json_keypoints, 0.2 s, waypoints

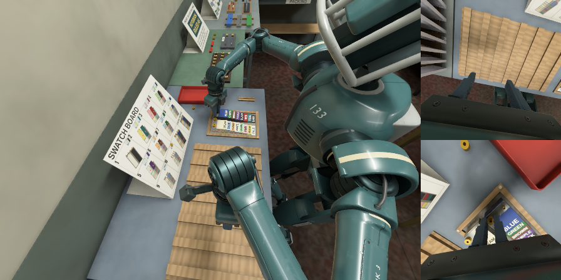R 421 -234 854, 0 0 -100, -54 -84 0, 14. L 329 290 1031, -1 0 -100, -1 -100 0, 66. Base. Camera 331 442 1515, 12 -60 -79, -99 -12 -5
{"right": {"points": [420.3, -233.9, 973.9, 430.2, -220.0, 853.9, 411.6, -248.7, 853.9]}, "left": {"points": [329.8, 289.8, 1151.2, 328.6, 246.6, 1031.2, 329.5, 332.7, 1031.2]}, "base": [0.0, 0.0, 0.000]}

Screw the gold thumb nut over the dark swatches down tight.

{"right": {"points": [420.6, -233.7, 974.1, 429.7, -229.3, 854.1, 412.2, -239.4, 854.1]}, "left": {"points": [329.8, 289.8, 1151.1, 328.5, 246.6, 1031.1, 329.4, 332.7, 1031.1]}, "base": [0.0, -0.1, 0.000]}
